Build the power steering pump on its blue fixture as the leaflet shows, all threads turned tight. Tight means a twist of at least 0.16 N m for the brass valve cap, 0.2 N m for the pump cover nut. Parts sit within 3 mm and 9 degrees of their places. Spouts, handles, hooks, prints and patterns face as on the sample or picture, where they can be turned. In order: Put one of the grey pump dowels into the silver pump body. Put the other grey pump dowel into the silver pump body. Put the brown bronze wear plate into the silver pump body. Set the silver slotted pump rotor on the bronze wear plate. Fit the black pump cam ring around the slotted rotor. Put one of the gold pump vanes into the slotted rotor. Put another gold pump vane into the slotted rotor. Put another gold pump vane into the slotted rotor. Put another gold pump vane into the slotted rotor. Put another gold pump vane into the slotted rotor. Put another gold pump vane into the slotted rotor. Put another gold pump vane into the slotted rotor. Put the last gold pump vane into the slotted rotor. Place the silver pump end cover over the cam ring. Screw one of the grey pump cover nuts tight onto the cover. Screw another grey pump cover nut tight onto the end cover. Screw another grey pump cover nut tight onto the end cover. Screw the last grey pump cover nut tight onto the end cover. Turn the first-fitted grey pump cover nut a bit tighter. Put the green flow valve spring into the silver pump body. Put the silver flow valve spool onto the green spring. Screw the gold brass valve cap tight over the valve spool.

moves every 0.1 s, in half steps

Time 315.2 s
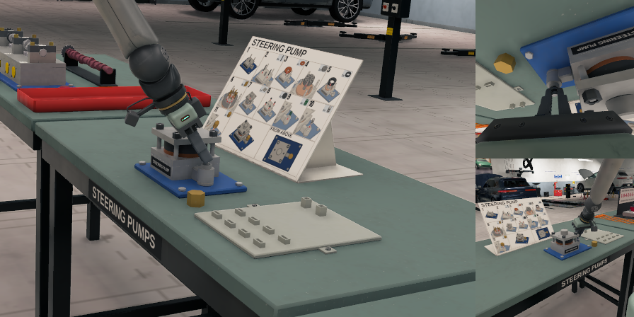C515 R493603631552584516471500596011e408483606

hold
hold
R500500500499500498514
hold
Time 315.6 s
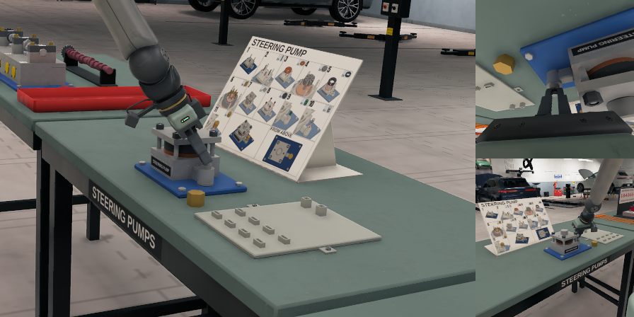C515 R493604631553583516471500596014e407484608

hold
R501498497
hold
hold
hold
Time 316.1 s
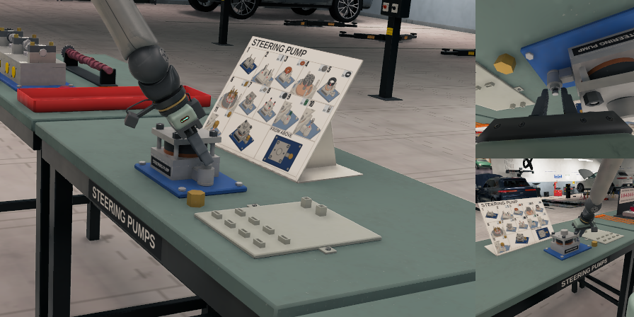C515 R493604631553583516471500596025e407484608

R499478498501500502500
R501452496
R501452485503508503500e501480413
R498472482508516510500e504490435
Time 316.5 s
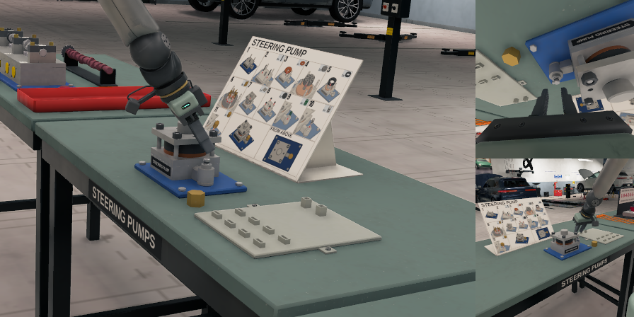C515 R493596629552584515474499596025e408480594

R497488480510526518500
R497494473514534523500
R494500475515538525500
R496502474513540525500
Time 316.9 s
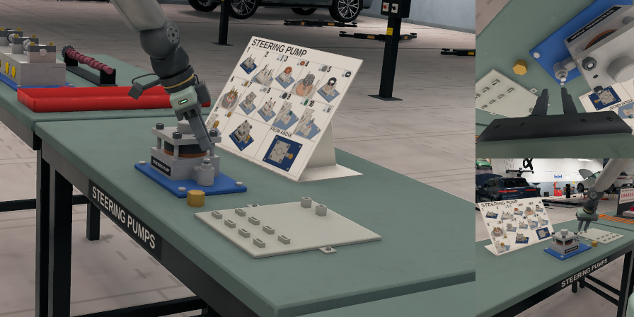C515 R492594623542590512499487599025e410480584

R496504476513542525500
R496504474510542524500
R495502472508542523525
R496502474506544523500
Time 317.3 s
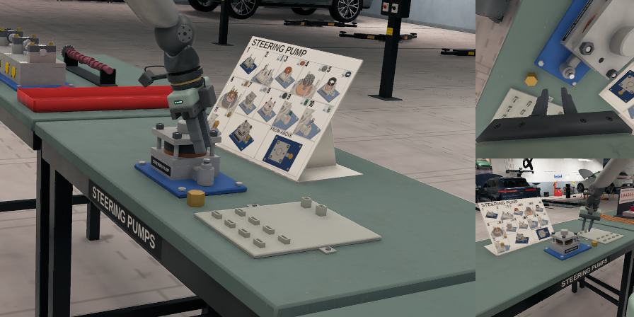C515 R491595618527596508534483593028e413481581

R497504473505544522500
R495506472503544522500
R496508474501544523500
R496510476499544522500
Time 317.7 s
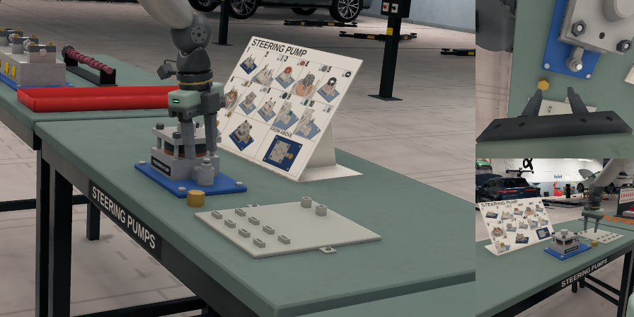C515 R490596612512599504566489574050e417483581

R496516476497542518500
R496526474497538516500
R496542476497526511500
R498560482
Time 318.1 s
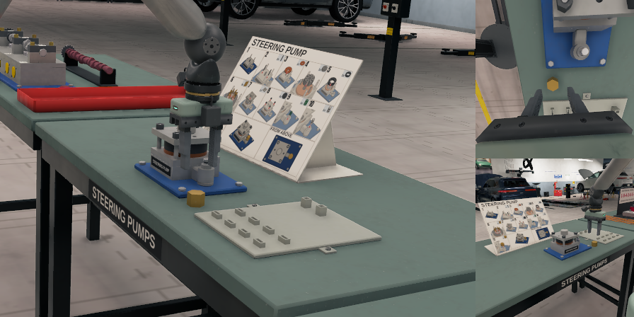C515 R489602606501600500584499553050e423486581

R499552490501502502500
R501526496
hold
hold
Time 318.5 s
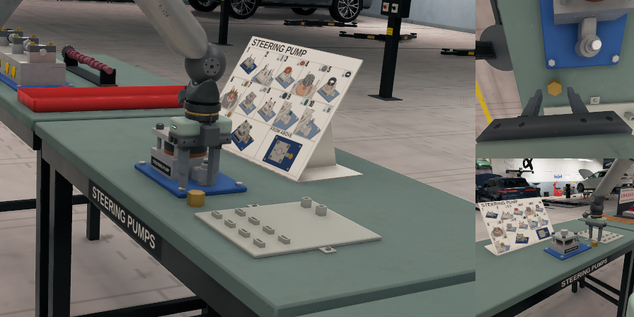C515 R489609605500600501585500553050e427489581

R500514500
R500528500499500498500
R500534500
R500528500
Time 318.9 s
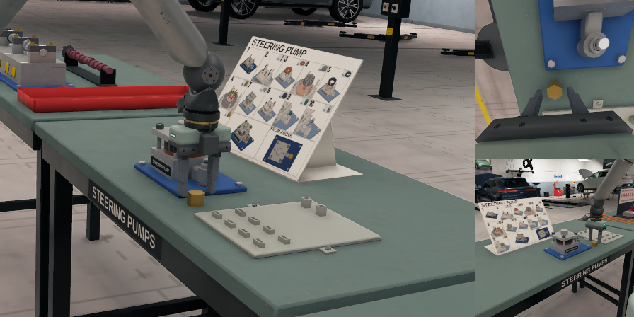C515 R489614605500600500585500553050e430491582

R500516500500502500500
R500506500
hold
R500500500500500500460
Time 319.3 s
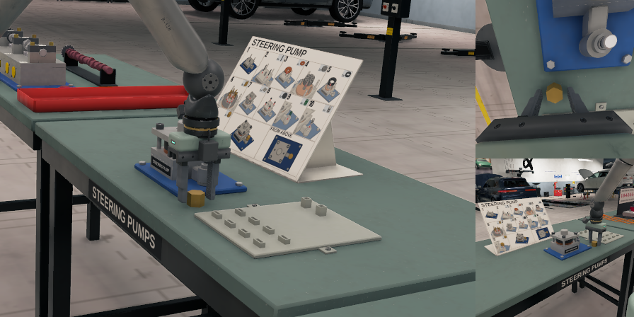C515 R489617605500600500586500552050e431492582

R500500500500500500460
R500500500500500500460
hold
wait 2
R501478502
